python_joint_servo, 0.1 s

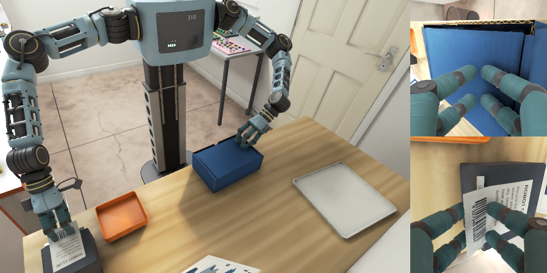R joints 81 78 -119 72 115 -25 -23, 501 -564 869, 50 2 -87, 87 4 50, 15, tips 19 -15 131, 19 16 131, -19 15 131, -19 -15 131. L joints 50 52 -78 93 111 -46 -72, 446 104 878, 1 -72 -69, -3 69 -72, 3, tips 19 10 131, 19 -10 131, -19 -10 131, -19 10 131. Torso joints 773. Base. Camera 951 -404 1513, -63 41 -66, 50 86 5
right.servo_j([1.422, 1.362, -2.081, 1.255, 2.005, -0.435, -0.396])
right.gripper.move(0.015)
right.move_thumb(0.019, -0.015, 0.131)
right.move_index(0.019, 0.016, 0.131)
right.move_middle(-0.019, 0.015, 0.131)
right.move_ring(-0.019, -0.015, 0.131)
left.servo_j([0.866, 0.916, -1.369, 1.626, 1.936, -0.805, -1.255])
left.gripper.move(0.003)
left.move_thumb(0.019, 0.010, 0.131)
left.move_index(0.019, -0.010, 0.131)
left.move_middle(-0.019, -0.010, 0.131)
left.move_ring(-0.019, 0.010, 0.131)
torso.move(0.773)
base.move(0.000, 0.000, 0.000)

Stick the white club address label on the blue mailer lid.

right.servo_j([1.426, 1.372, -2.082, 1.265, 1.996, -0.438, -0.392])
right.gripper.move(0.007)
right.move_thumb(0.019, -0.010, 0.131)
right.move_index(0.019, 0.012, 0.131)
right.move_middle(-0.019, 0.010, 0.131)
right.move_ring(-0.019, -0.010, 0.131)
left.servo_j([0.865, 0.911, -1.370, 1.617, 1.938, -0.808, -1.256])
left.move_ring(-0.019, 0.023, 0.135)
